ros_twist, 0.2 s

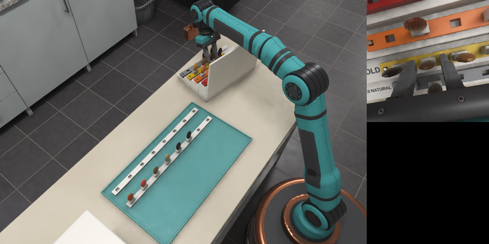R 841 -106 96, -35 2 -94, 5 100 0, 38. Base. Camera 150 753 1096, 42 -41 -81, -70 -72 0

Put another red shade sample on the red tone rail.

twist: {linear: {x: -0.011, y: 0.003, z: 0.189}, angular: {x: 0.00, y: 0.00, z: 0.04}}
gripper: {position: 0.038}
cmd_vel: {linear: {x: 0.000, y: 0.000}, angular: {z: 0.00}}
